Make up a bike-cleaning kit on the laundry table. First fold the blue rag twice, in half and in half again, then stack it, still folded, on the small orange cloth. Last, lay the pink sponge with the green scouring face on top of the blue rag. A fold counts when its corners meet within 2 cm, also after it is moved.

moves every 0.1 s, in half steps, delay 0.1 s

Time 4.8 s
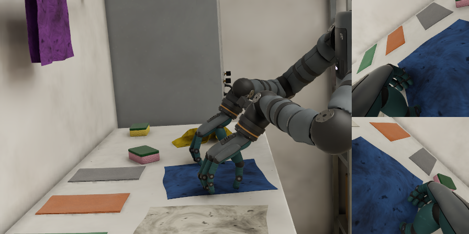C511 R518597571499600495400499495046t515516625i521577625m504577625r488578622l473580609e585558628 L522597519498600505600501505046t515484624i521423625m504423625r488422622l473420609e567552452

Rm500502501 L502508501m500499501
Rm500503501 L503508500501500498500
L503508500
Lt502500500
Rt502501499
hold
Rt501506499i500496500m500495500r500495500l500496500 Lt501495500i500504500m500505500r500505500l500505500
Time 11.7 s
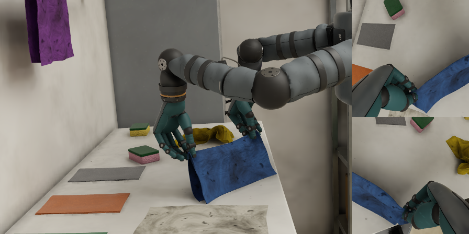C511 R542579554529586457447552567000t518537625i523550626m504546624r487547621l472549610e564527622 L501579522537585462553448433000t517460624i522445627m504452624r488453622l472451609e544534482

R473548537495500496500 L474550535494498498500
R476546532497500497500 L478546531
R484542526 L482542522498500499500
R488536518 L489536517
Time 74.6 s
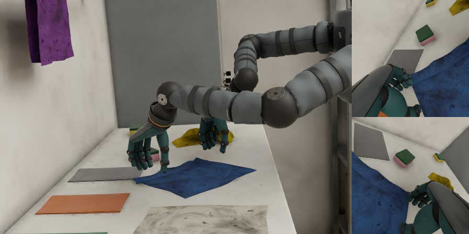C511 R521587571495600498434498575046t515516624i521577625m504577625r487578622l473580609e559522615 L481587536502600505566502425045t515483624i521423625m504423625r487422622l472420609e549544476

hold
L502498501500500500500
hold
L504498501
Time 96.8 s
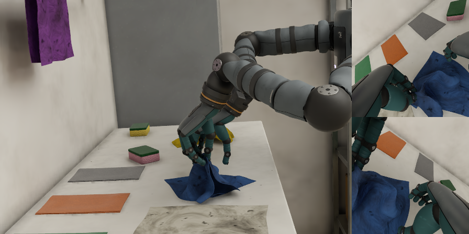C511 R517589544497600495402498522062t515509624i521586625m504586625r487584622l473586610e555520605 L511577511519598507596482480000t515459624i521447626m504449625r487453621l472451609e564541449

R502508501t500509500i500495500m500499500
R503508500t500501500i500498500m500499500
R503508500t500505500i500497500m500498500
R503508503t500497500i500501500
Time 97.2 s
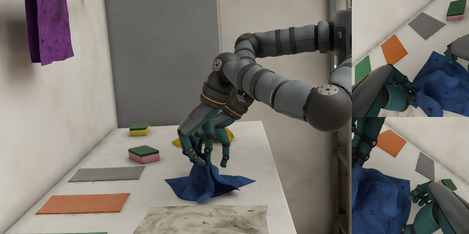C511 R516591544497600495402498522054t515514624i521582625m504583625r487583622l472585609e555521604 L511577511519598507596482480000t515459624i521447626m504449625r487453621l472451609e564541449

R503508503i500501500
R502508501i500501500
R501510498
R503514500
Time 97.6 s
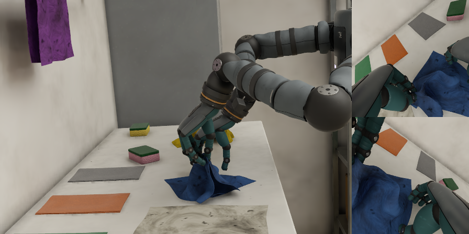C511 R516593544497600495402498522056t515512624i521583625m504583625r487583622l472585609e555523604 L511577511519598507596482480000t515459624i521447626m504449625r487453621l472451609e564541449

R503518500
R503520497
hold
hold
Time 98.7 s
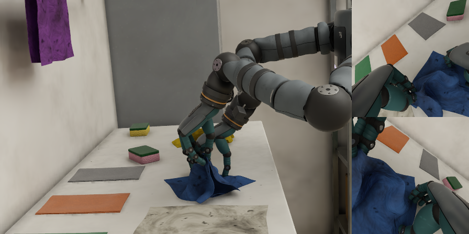C511 R516597543497600495402498522058t515510624i521583625m504583625r487584622l472586609e555526603 L511576511519598507596482480000t515459624i521447626m504449625r487453621l472451609e564541449

R504508501
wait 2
Rt501505500i500495500m500495500r500495500l500496500
hold
Rt501506500i500495500r500495500l500496500
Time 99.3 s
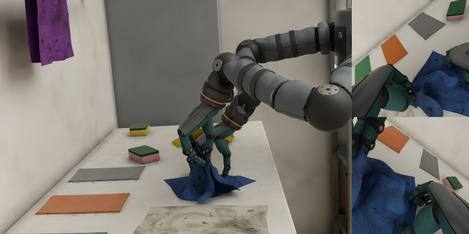C511 R516597543497600495402498522054t514511624i521580625m504580625r487580622l472582610e555526603 L511577511519598507596482480000t515459624i521447626m504449625r487453621l472451609e564541449

Ri500495500m500496500r500495500l500496500 L502498501
Rt500505500i500495500m500496500r500495500l500496500
R503508503t500505500i500495500m500496500r500495500l500496500
Ri500495500m500496500r500495500l500496500
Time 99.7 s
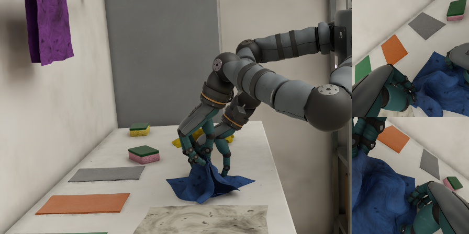C511 R516597543497600495402499522046t514514624i521574625m504576625r487574622l472578609e555526603 L511576510519598507596482480000t515459624i521447626m504449625r487453621l472451609e564541449

Rt501505500i500495500m500496500r500495500l500496500
Ri500495500m500496500r500495500l500496500
Rt501505500i500495500m500496500r500495500l501496500
Ri500495500m500496501r500495500l501495500
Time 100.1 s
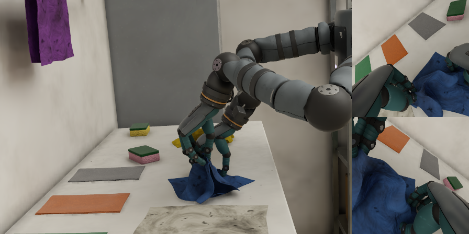C511 R516597543497600495402499522038t515517624i521568625m504571625r487568622l472573610e555526603 L511576510519598507596482480000t515459624i521447626m504449625r487453621l472451609e564541449

Rt500505501i500495500m500496501r500495500l500495500
Ri500495500m500496500r500495500l500495500
Rt500505500i500495500m500496500r500495500l500495500
Rt500507500i500495500m500495500r500495500l500494500
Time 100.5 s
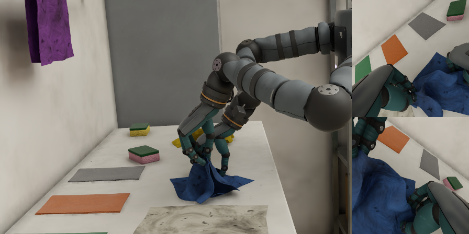C511 R516597543497600495402499522030t515520625i521562625m504566625r487562622l472567610e555526603 L511576510519598507596483480000t515459624i521447626m504449625r487453621l472451609e564541449

Rt500507500i500495500r500495500l500494500
Rt500506500i500495500m500496500r500495500l500494500
Rt500507500i500495500m500496500r500495500l500494500
Rt500507500i500495500m500496500r500495500l500494500
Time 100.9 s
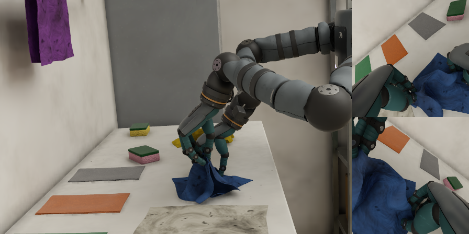C511 R516597543497600495402499522019t515525625i521556626m504561625r487556622l472560610e555526603 L511576510519598507596482480000t515459624i521447626m504449625r487453621l472451609e564541449

Rt500507500i500494500m500496500r500495500l500494500
Rt500507500i500494500m500496501r500495500l500494500
Rt500507500i500494499m500496500r500494500l500494500
Rt500507499i500494498m500495500l501495499
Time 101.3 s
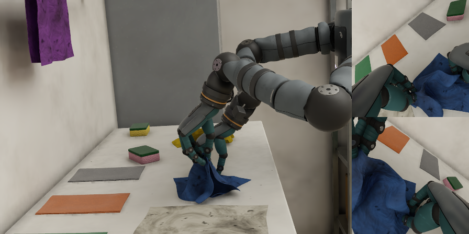C511 R516597543497600495402498522007t515532625i521551626m504557626r487550622l472552610e555526603 L511576511519598507596482480000t515459624i521447626m504449625r487453621l472451609e564541449

Rt500503500m500495500
Rt500503499m500495500
Rt500503499m500494500
Rm500494499
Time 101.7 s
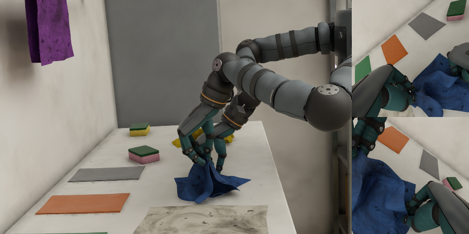C511 R516597543497600495402498522005t515530625i521549625m504552626r487548622l473549609e555526603 L511576511519598507596482480000t515459624i521447626m504449625r487453621l472451609e564541449

R506508502t501514497i499496499m500498499
Rt503531489i498488495m500495496
Rt505545478i497480490m500490494
R506508502t506546474i498476487m501489494
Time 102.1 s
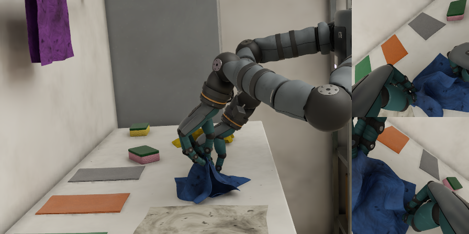C511 R516597543497600495402498522000t515536625i519550625m504549624r487548622l473549609e555526603 L511576510519598507596482480000t515459624i521447626m504449625r487453621l472451609e564541449

R505508504
hold
R504508501i497474486
R504510501
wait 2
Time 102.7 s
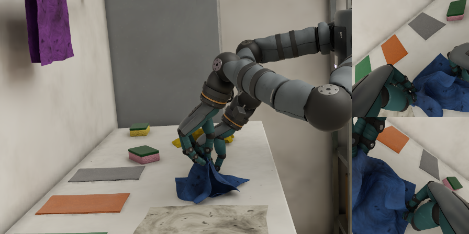C511 R516597543497600495402498522000t517537624i521551626m508549624r487548622l473549609e555526603 L511576511519598507596483480000t515459624i521447626m504449625r487453621l472451609e564541449

R504508501
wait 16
R505488509498502493500t504539479i497476488m497491496 L502490501498502499500t503476489i499517493m501507496
R506466518496504489500t503537481i497478489m497492496 L502482501498504499500t503473487i499518492
R505450519495504491500t503535483i497479490m498492496 L503478503498506499500t503473487
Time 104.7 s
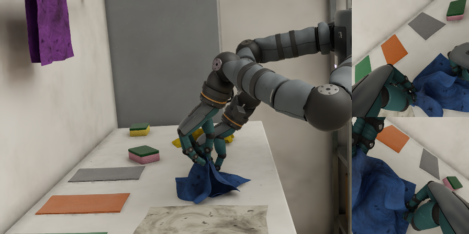C511 R516595544500600494403501523000t517538624i521551626m506549625r487548622l473549609e555524605 L511575510520598507596482479000t516459624i524447626m504449625r487453621l472451609e563540449

R508446522496506489500t502533484i497479490 L505476504498508499500
R519446528494512488500t502532485i497479490 L503474503498512496500
R530446530493516487500t502531485e512468530 L502476501498518493500e489494507
R542448531494522485500t502530486i497480491m499493496e513468529 L502476504498524493500e483484512
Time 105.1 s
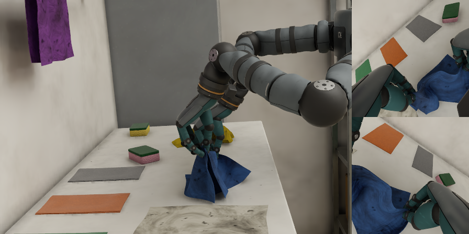C511 R519583549508599489405511530000t517538624i522552626m505549625r487548622l473549609e558517612 L511570510523597504594479472000t512458624i517446626m504448625r487453621l472451609e561538450

R551450529494526485500e513474526 L502480504496526492500
R556458517493528487500e509480515 L502484504496526492500m501509496
R555466506493528487500 L502488504496528492500
R552470496493528487500t502529487 L500490503493528492500
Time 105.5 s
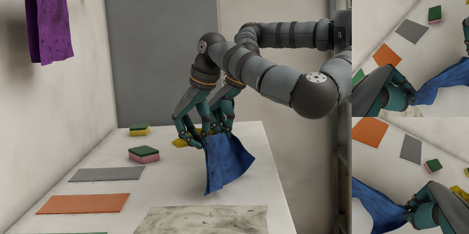C511 R531573553516597482414522547000t516538624i521552626m503549625r487547622l473549609e560512616 L511566511529596496585473454000t512458624i517446626m504448626r487453621l472451609e558535453

R550474489493528487500 L500494503493528492500
R552478480492528488500 L503496503494528495500
R555480473492530491500 L503496503494530495500
R557484464492530491500 L503496503492530494500
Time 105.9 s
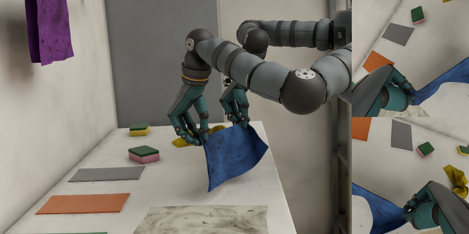C511 R541567549519594472429533562000t516539624i521552626m503549625r487547622l473549609e558511613 L511565511532594485571466438000t513458624i517446626m504448626r487453621l472451609e554533457

R554490462492528491500 L503498503491528495500i502519492
R535496477495518493500 L502498501494518498500
R513498493
R504500501 Li497518492
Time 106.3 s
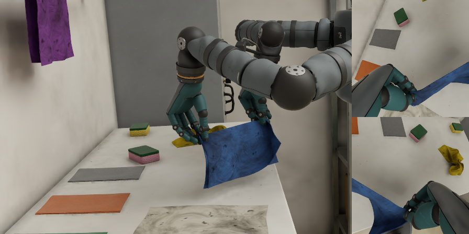C511 R550565543518592465442539572000t516539624i521552626m503549625r487547622l473549609e556511607 L511564511532592475558461429000t516458624i523447626m504449626r487453621l472451609e552532460

hold
hold
hold
hold
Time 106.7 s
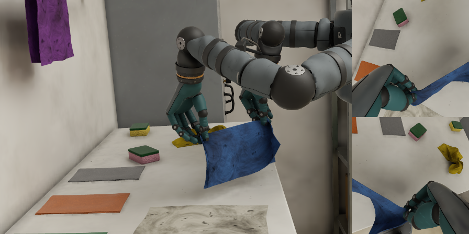C511 R550565542518592464442539572000t516539624i521552626m503549625r487547622l473549609e556511607 L511564511532591475558460429000t516458624i522447626m504449625r487453621l472451609e552532460

R486522520494502498500 L485524521497500497500
R468544539488502496500 L468548543493502492500
R459554554487502494500 L459556557491500492500
R458554558491500495500 L459552557491500495500
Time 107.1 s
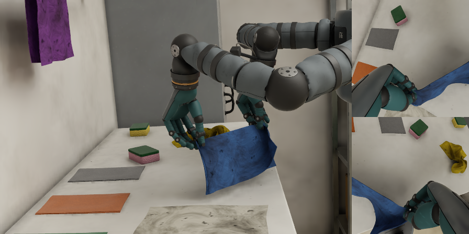C511 R546571547520589459444545570000t516539624i521552626m503549625r487547622l473549609e560517617 L507571517536589472556456430000t516458624i522447626m504449625r487453621l472451609e547534471

R462554554494500498500e527524545 L464550548494500498500
R465552546496500499500 L467550540
R470550540 L471548536500500500500
R473550537 L475546531
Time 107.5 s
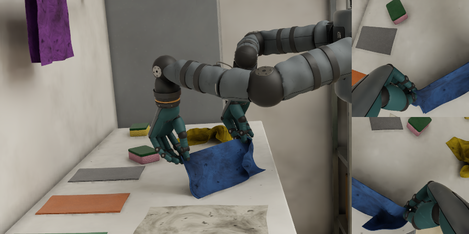C511 R538581557522587455446549568000t516539624i521552626m503549625r487547622l473549609e564521624 L499581527538587469555452432000t516458624i522447626m504449625r487453621l472451609e544534483

R478550534 L479544526
R483546527 L485542521
R490528515 L494524511
L500506500
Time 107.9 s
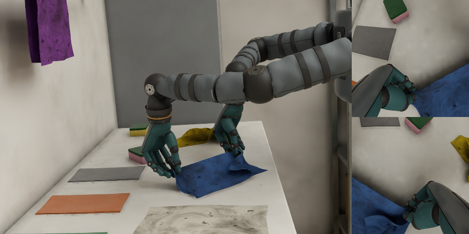C511 R533592564522586455446550568000t516539624i521552626m503549625r487547622l473549609e567526627 L494592534538587469554451431000t516458624i522447626m504449625r487453621l472451609e544535498

hold
hold
hold
hold
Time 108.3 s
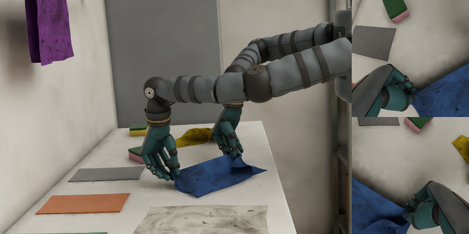C511 R532593564522587455446549568000t516539624i521552626m503549625r487547622l473549609e567526627 L493592534538587469554452431000t516458624i522447626m504449625r487453621l472451609e544535498

R512472489503500503500t502526488i498481492m501494497 L517470485502498501500t502476489i497517493m500507496
R522444476505500507500t502523491i498483493m501495498 L530442473506498502500t502479491i497515494m500506497
R528434466507500508500t501520492i498484494 L535434464507498503500t502482492i499514494m500505497
R529436461508500506500t501519493i498486494m501496498e477462471 L536436462507500503500t503483494i502514495e508492429
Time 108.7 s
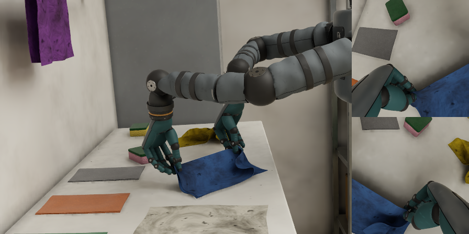C511 R535585561519588457445546570000t516538625i522551626m503549625r487547622l473549609e565522625 L497585530536589471556454431000t514458624i518446626m504449625r487453621l472451609e544535485

R529434461508500506500t501518493 L536432462507500503500t502485494i501513495e509486435
R532432461508500506500t502517494i501486495m501496498 L536428462509500505500m501504498e515488437
R536436459509500508500 L540434460511500506500t501486495e518488437
R538446456509500508500t501515495 L541446456509500508500t501487495i499512496
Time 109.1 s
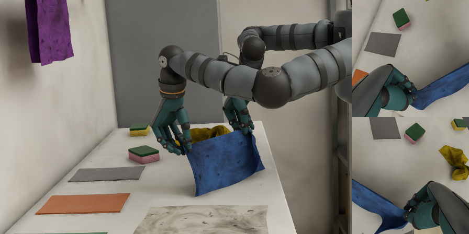C511 R541570552514592463443538572000t516539624i521552626m504549625r487547622l473549609e559513616 L503570522532592477558462428000t516458624i521446627m504449625r487453621l472451609e548533469

R542470452509500508500i498488495e476470434 L543468450509500508500
R542492452509500508500e481462425 L543490450511500506500
R527500470506500505500e491470451 L528498469
R510500490e497492487 L512500492502500501500t500487495
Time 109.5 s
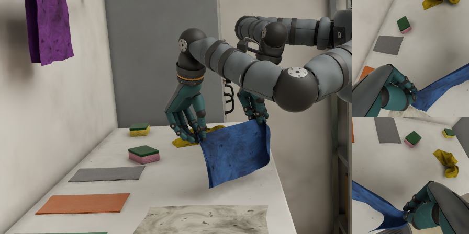C511 R549565543509595470441530575000t516538625i521551626m504549625r487547622l473549609e556506604 L511565513527595484560470426000t516459624i522446627m504449625r487453621l472451609e554534457

R502500504i499489496m500497499
Rt501515495
L502498501
hold
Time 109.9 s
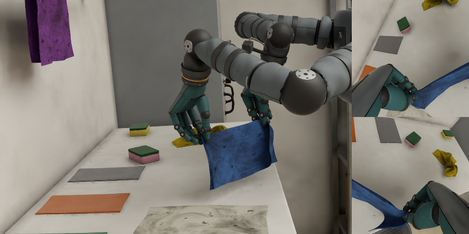C511 R549565542509595470441529575000t516538625i522550626m504549625r487547622l473549609e555505602 L512565512526595484560471425000t516459624i522446627m504449625r487453621l472451609e555534456

R505500497
R504500498
hold
hold
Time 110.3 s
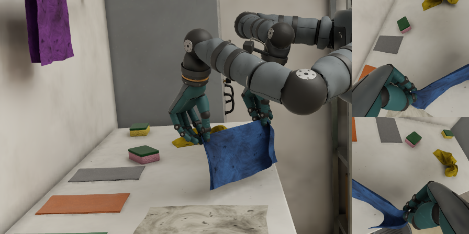C511 R550565542509595470441529575000t516538625i522550626m504549625r487547622l473549609e555505602 L512565512527595484560471425000t516459624i522446627m504449625r487453621l472451609e555534455

hold
hold
R501500498504486495500
R498498499509474489500
R498498499512472489500
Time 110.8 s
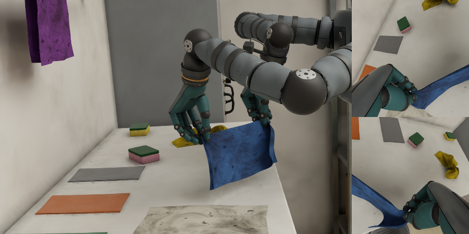C511 R550565541513595473436529571000t516538625i522550626m504549625r487547622l473549609e555505601 L512565512526595484560471425000t516459624i522446627m504449625r487453621l472451609e555534455

R500500500510472490500
R501500498510470490500
R501500498510470490500
R501500498512470492500
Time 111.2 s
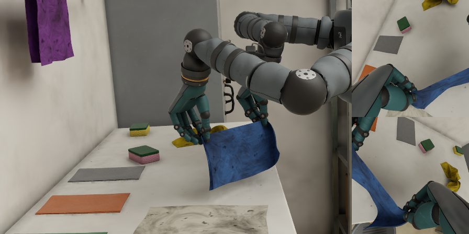C511 R549565541527595488423529556000t515538625i522550626m504549625r487547622l473549609e555505599 L512565512527595484560471425000t516459624i522446627m504449625r487453621l472451609e555534455

R500500497513472493500
R501500498513472493500
R501500498512472492500
R503500500507482495500
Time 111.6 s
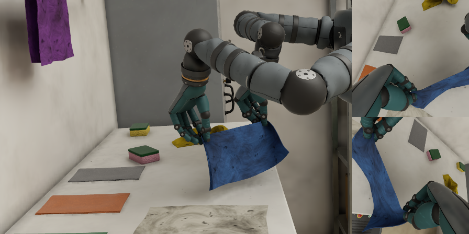C511 R549565541534594504414530541000t515537625i522550626m504549625r487547622l473549609e554504595 L512565512527595484560471425000t516459624i522446627m504449625r487453621l472451609e555534456

hold
hold
hold
hold
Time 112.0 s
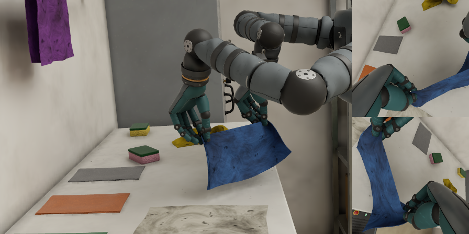C511 R549565541534594506413530539000t515537625i522550626m504549625r487547622l473549609e554504595 L512565512527595484560471425000t516459624i522446627m504449625r487453621l472451609e555534456

hold
hold
hold
hold
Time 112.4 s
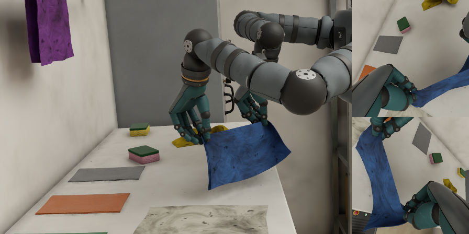C511 R549565541534594506413530539000t515537625i522550626m504549625r487547622l473549609e554504595 L512565512527595484560471425000t516459624i522446627m504449625r487453621l472451609e555534456

hold
hold
hold
R502502507496516502500 L500504503495500493500
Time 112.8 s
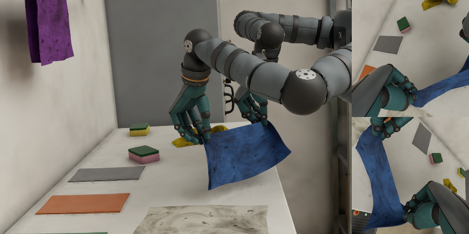C511 R549565541534594506413530539000t515537625i522550626m504549625r487547622l473549609e554504595 L512565512527595484560471425000t516459624i522446627m504449625r487453621l472451609e555534456

R501506511493530502500 L498508506493500487500
R500512513492528501500 L494512511491498485500
R497514513493518499500 L493516512490498487500
R492518519494510498500 L492520516490498490500
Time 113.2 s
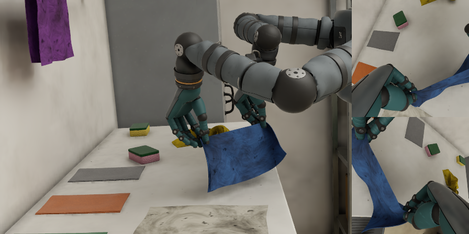C511 R548568542534594494421532553000t515538625i522550626m504549625r487547622l473549609e554507598 L511568513537591479557460428000t516459624i522446627m504449625r487453621l472451609e551533462

R485522524495504493500 L487522523492498491500
R479526532495498493500 L479526532493500492500
R477526535495496493500 L475526534492500494500
R485518524497498495500 L485516524
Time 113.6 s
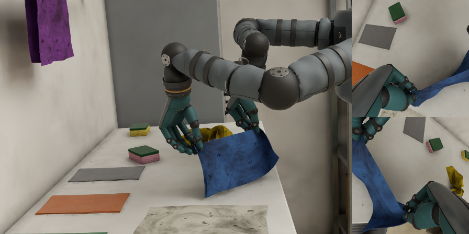C511 R544573549539592491423538552000t515538625i522550626m504549625r487547622l473549609e556511606 L506573519543586474554452431000t516459624i522446627m504449625r487453621l472451609e547533472

hold
hold
R504498498
L503500500
